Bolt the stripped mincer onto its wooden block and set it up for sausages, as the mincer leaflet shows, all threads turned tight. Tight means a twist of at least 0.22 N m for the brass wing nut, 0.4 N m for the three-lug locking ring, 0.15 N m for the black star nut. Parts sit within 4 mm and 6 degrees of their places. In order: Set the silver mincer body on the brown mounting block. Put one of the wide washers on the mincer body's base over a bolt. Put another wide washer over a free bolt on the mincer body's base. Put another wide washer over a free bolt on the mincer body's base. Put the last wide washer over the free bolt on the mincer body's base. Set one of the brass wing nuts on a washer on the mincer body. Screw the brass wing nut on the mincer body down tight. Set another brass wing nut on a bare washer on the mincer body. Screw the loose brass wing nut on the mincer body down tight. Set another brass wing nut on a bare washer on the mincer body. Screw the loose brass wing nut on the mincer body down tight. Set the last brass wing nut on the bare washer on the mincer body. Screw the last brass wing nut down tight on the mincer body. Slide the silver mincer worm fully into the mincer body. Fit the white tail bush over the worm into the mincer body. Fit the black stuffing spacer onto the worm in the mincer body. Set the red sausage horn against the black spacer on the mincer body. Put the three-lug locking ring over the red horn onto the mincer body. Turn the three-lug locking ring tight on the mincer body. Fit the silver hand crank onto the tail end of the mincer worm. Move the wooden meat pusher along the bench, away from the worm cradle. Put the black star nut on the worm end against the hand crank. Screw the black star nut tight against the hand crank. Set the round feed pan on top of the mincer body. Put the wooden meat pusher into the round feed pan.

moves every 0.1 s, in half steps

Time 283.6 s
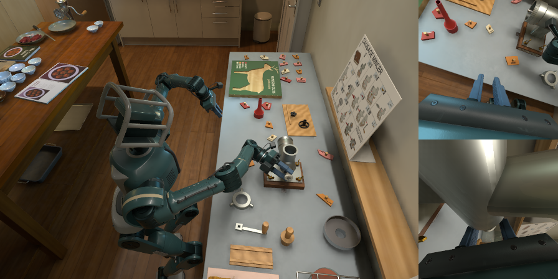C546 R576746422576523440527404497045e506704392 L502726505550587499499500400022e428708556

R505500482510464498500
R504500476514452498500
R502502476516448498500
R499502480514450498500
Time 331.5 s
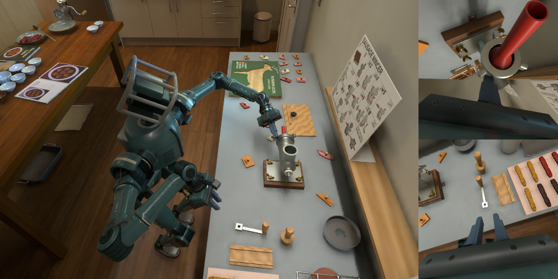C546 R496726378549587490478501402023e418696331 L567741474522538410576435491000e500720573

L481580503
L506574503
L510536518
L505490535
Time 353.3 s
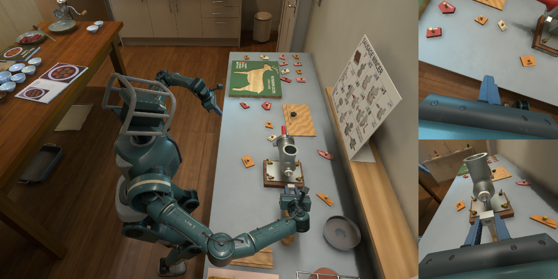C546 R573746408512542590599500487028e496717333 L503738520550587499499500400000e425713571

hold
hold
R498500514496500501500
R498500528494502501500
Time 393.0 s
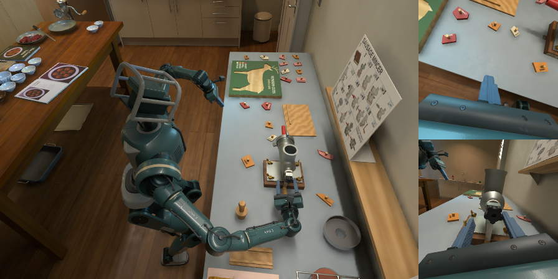C546 R572751420512500599593465489060e494735347 L506738537550587500500500400000e428713588

R471538504
R459520506
R455504505
R463482505
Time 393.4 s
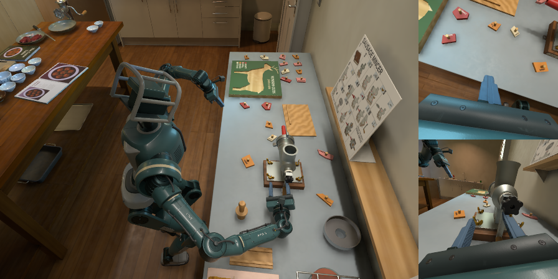C546 R564755421512500599593466489060e489736342 L506738537550587500500500400000e428713588

R471464502
R482452501
R492450501
R510460499e506480499
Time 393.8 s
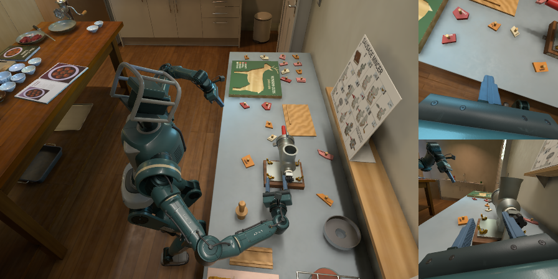C546 R561745422512500599593465489060e485733338 L506738537550587500500500400000e428713588

R529468496e519484511
R541482494
R545498495
R537518495
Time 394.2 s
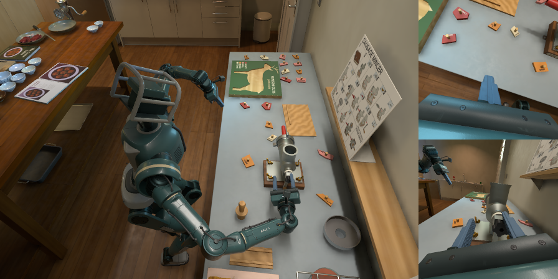C546 R569742421512500599593465489060e491731342 L506738537550587500500500400000e428713588

R529534496
R520548499
R510550499
R490542502
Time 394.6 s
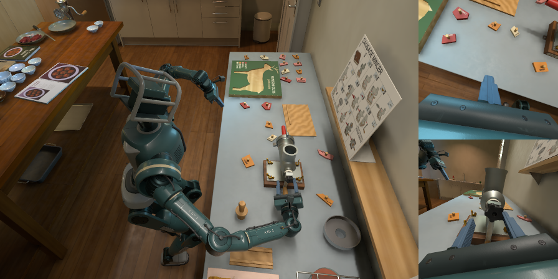C546 R572751420512500599593465489060e494735347 L506738537550587500500500400000e428713588

R471532504
R459520506
R455504505
R461482504
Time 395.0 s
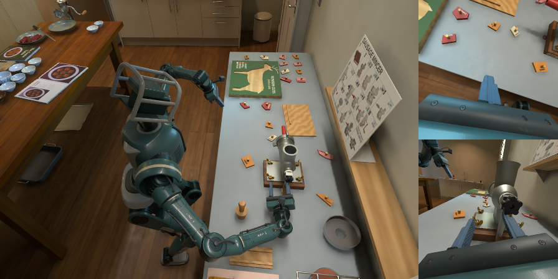C546 R564755421512500599593466489060e489737342 L506738537550587500500500400000e428713588

R471464504
R482452501e487474480
R492452501e494474487
R508460499
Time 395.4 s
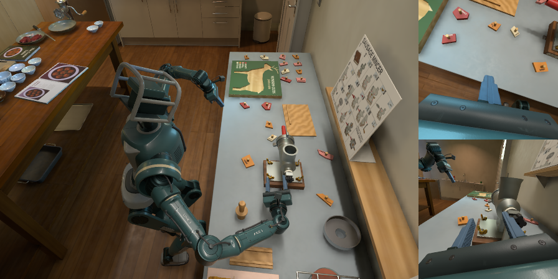C546 R561745422512500599593466489060e486732338 L506738537550587500500500400000e428713588

R527468496
R541480494
R547496495
R539518496
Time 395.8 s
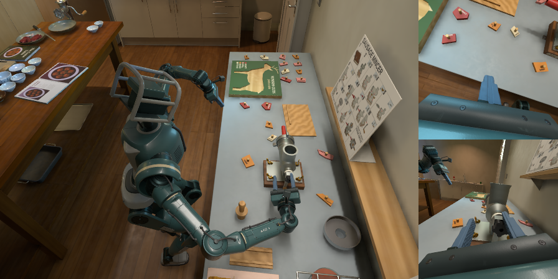C546 R569742421512500599593465489060e491731342 L506738537550587500500500400000e428713588

R529532496500500500500
R514528498
hold
hold
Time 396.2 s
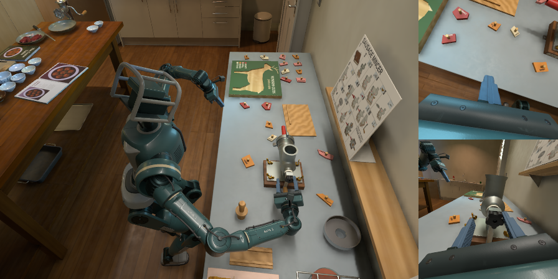C546 R572747420512500599593465489060e494734346 L506738537550587500500500400000e428713588

hold
hold
R504518501
R504538501
R491544503
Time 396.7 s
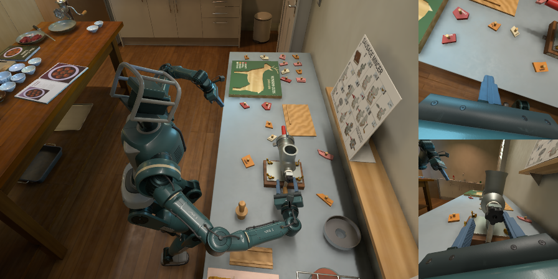C546 R572750420512500599593465489060e494735347 L506738537550587500500500400000e428713588

R473534504
R459520504
R455504505
R461482504e474482470
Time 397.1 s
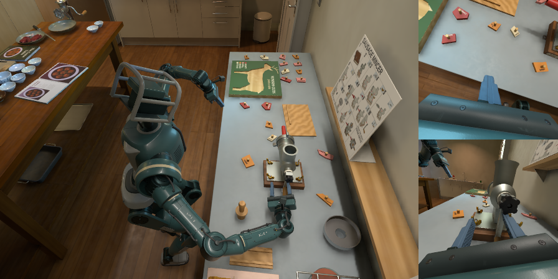C546 R565755421512500599593466489060e489737343 L506738537550587500500500400000e428713588

R471464504
R482452501
R492452501
R510460498
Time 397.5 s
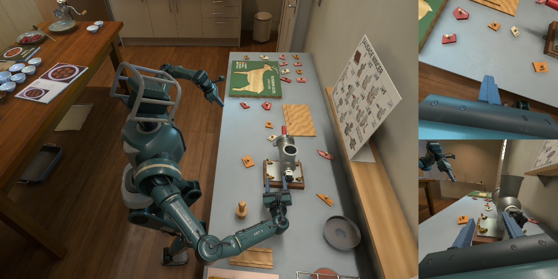C546 R560747422512500599593466489060e486732338 L506738537550587500500500400000e428712588

R529466496
R541480496
R545498495
R539520496
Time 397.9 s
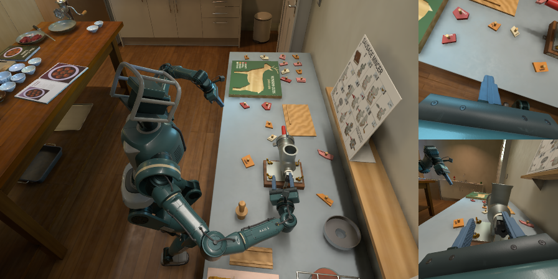C546 R568742421511500599593465489060e491732342 L506738537550587500500500400000e428712588

R529536496
R518546499
R508548499
R490544502
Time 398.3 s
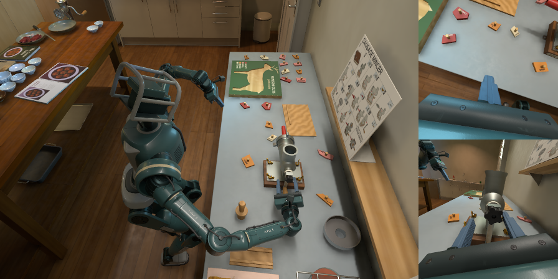C546 R572750421511500599593465489060e494736347 L506738537550587500500500400000e428712588

R473532504e486508486
R459518506e474498472
R455504505e470492467
R461482504
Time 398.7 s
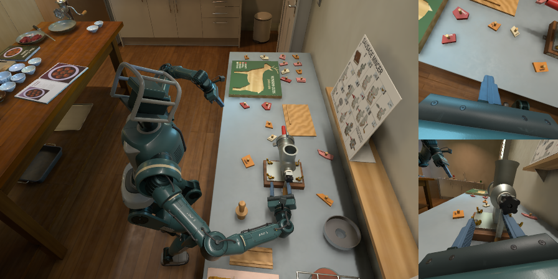C546 R565755422512500599593466489060e489736343 L506738537550587500500500400000e428713588

R471464502
R482452501
R490450501
R508458499
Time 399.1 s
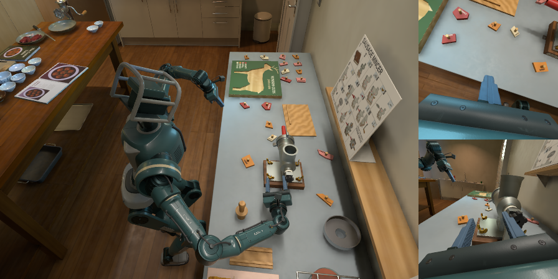C546 R560746422512500599593466489060e486732338 L506738537550587500500500400000e428713588

R529468496
R543480494
R547498495
R539518496
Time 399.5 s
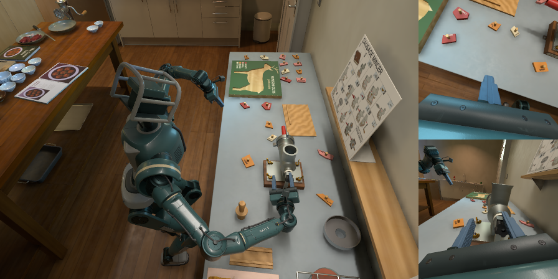C546 R568742421511500599593465489060e491732342 L506738537550587500500500400000e428713588

R531532496
R527524498
R527514498
R516496500
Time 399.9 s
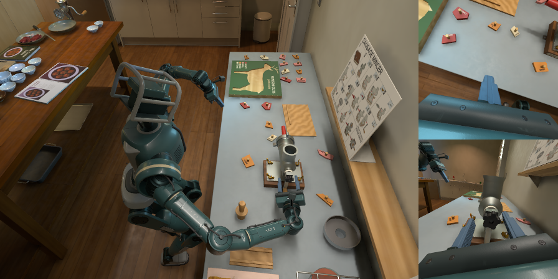C546 R574746421511500599593465489060e495734348 L506738537550587500500500400000e428713588

R504496499
hold
R500502500500500500464
R500500500
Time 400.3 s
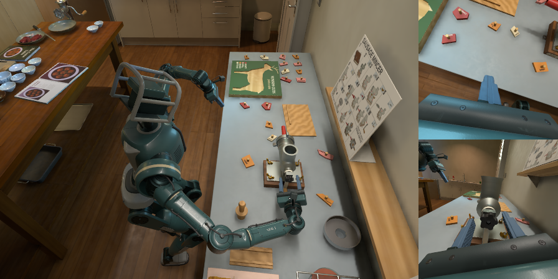C546 R574745420512500599593465489059e496734348 L506738537550587500500500400000e428713588

hold
hold
hold
hold
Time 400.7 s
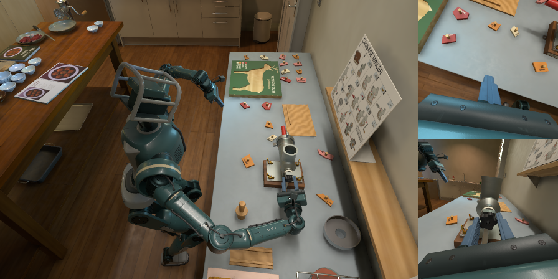C546 R575745420512500599593465489035e496734348 L506738537550587500500500400000e428713588

hold
hold
R500500500502500525500
R500500500505500549500
R500502500508500572500e502484498
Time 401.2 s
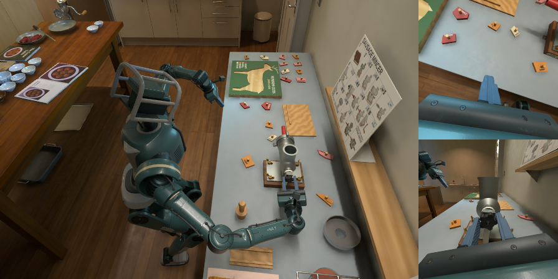C546 R575745420512500599598482489035e496733348 L506738537550587500500500400000e428713588

R500502500509500586500
R500502500511500593500
R500500500510500595500
R500502500509500592500
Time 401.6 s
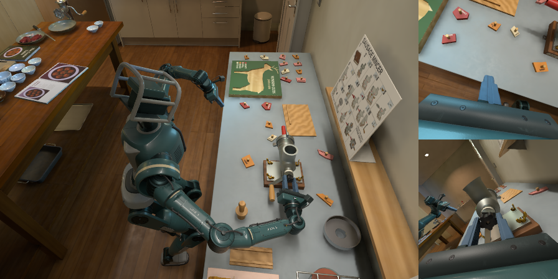C546 R574745420511499599588546490035e497730348 L506738537550587500500500400000e428713588

R500502500508500584500e500480498
R500500500508502570500
R500500500506502555500
R502500500504500531500
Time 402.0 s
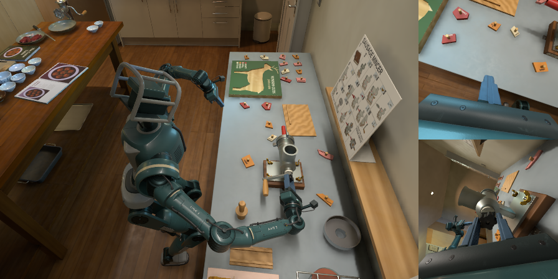C546 R574745420512500599554584494035e497728348 L506738537550587500500500400000e428713588

hold
R500500500
hold
hold
R500500500496500469500
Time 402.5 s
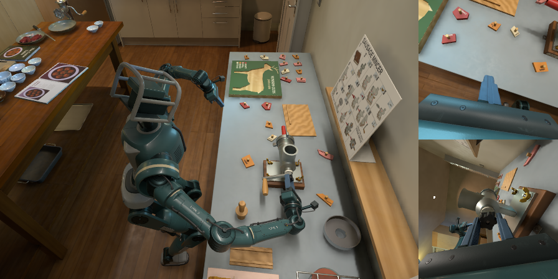C546 R574745420511500599551586495035e497727348 L506738537550587500500500400000e428713588

R500500500491500436500
R500500500491500422500
R500500500491500422500
R500500500491500422500e498508500
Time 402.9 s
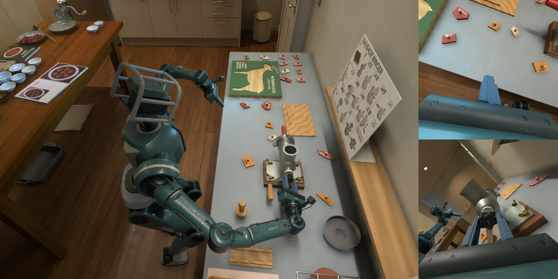C546 R574745420512500599587548490035e497730348 L506738537550587500500500400000e428713588

R500500500491500422500
R500500500491500422500
R500500500493500426500
R500500500495500453500
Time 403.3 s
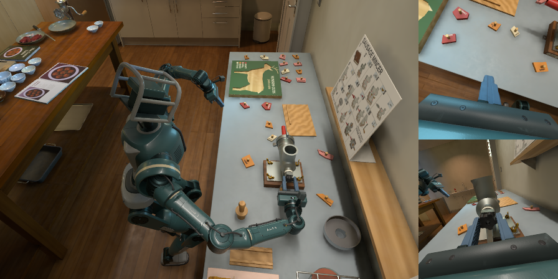C546 R575745420512500599599493488035e496732348 L506738537550587500500500400000e428713588

R500500500499498482500
hold
hold
R498500500500500500500
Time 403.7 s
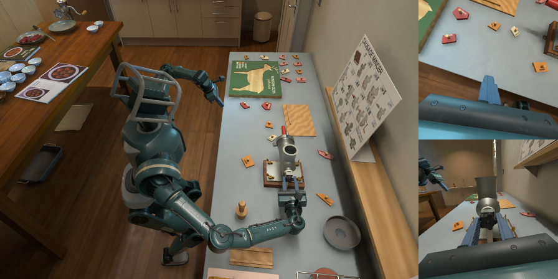C546 R575745420512500599598485488035e496733348 L506738537550587500500500400000e428713588

hold
hold
hold
R500500500500498500515
hold
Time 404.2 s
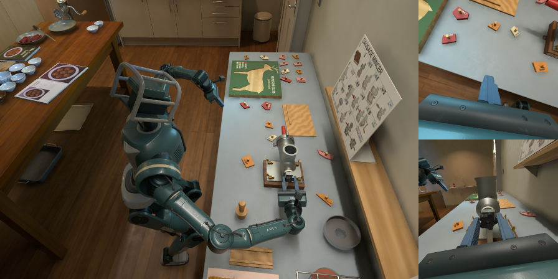C546 R575745420512500599598485489041e496733348 L506738537550587500500500400000e428713588

hold
hold
hold
hold
R497500477500502500500
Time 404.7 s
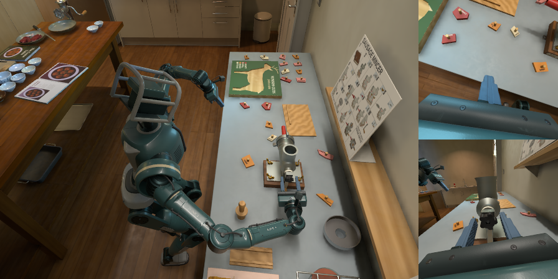C546 R575745420511500599598485489050e496733348 L506738537550587500500500400000e428713588

R497498451498506502500
R504494420489514508500
R513488401479522517500e466458455
R522484394472530522500e464446454
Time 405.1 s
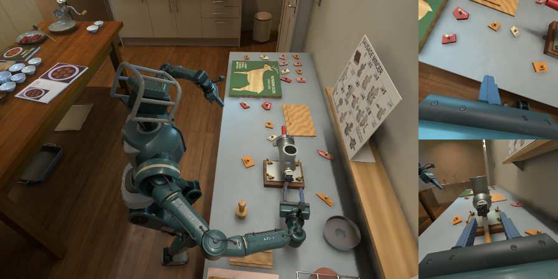C546 R576744402523512597597491478050e490728341 L506738537550587500500500400000e428712588

R527482399468534526500e463442460
R528484407468534526500
R524484421472530522500
R519488438480524515500
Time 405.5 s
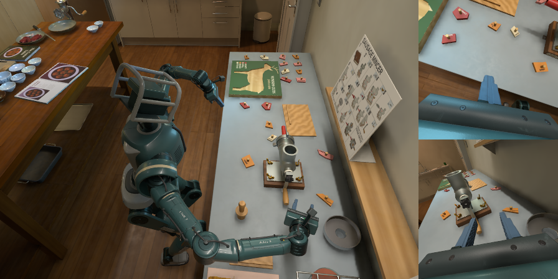C546 R581740384540536584590500457050e485718335 L506738537550587500500500400000e428713588

R512492457484516510500
R507496477491508507500
hold
hold
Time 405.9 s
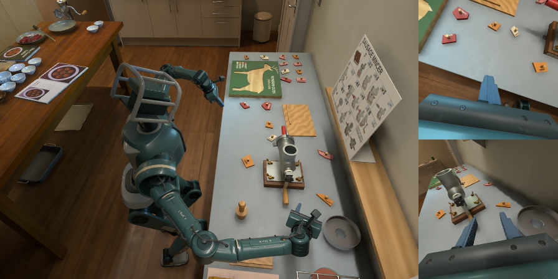C546 R583739380543543580588502452050e484715334 L506738537550587500500500400000e428713588

hold
B500500501
B498496510
B496490527
B493483544
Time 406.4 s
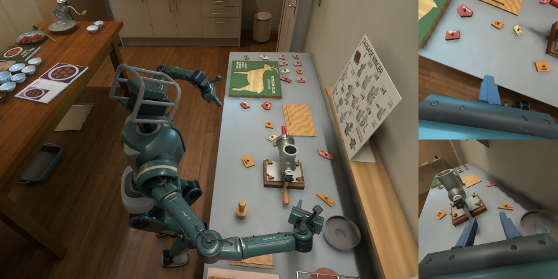C546 R586739385539542582590501457050e487715335 L501738539550587502505500400000e423713587

B491478556
B490476562
B491478559
B493481550
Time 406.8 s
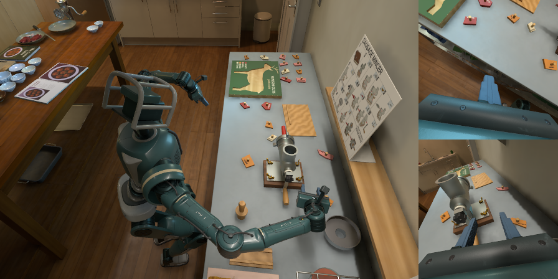C546 R592739405524542587596502473050e504715338 L483738542549587511522500402000e398713575

B495487535
B498494517
hold
R500500500
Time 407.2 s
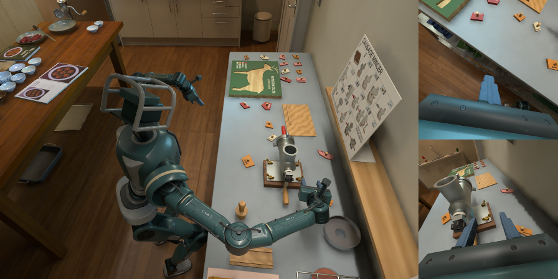C546 R594739411520543588597502478050e511715341 L478738542548587513526500404000e389713570

hold
hold
hold
R508510485493506503484
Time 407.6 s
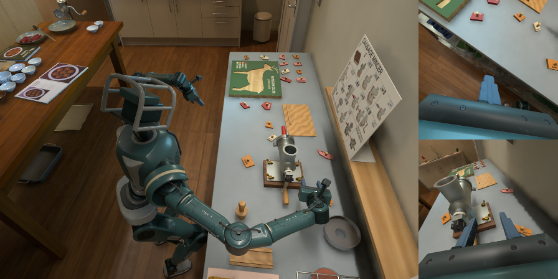C546 R594740410520543588597502477050e511715340 L478738542548587513526500404000e389713570

R519520468487512506500
R530532448478520509500
R539544431470526512500
R542550419466532513500
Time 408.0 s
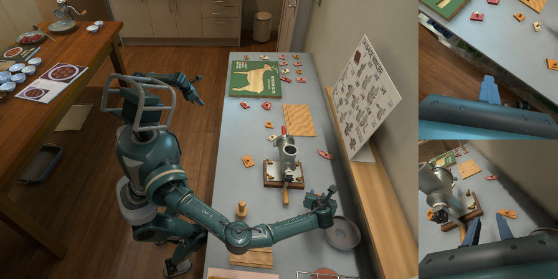C546 R601747398529559575592503462034e511714341 L478738542548587513526500404000e389713570

R542550419466532513500
R539544427470530514500
R531538438474524512500
R523528453481518507500
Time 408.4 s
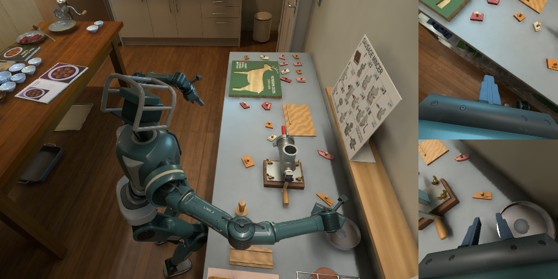C546 R608756384536576555583502444034e513712344 L478738542548587513526500404000e389713570

R517520466485512504500
R509510481491508503500
hold
hold
hold
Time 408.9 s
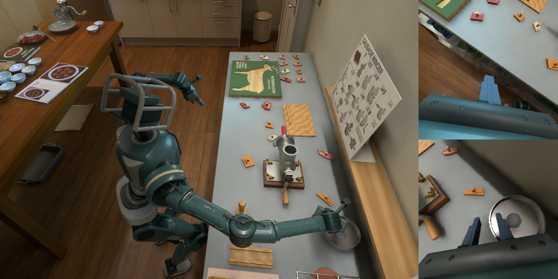C546 R610758380537579549580500440034e515712346 L478738542548587513526500404000e389713570

hold
R500516500
R498532500
R498546500
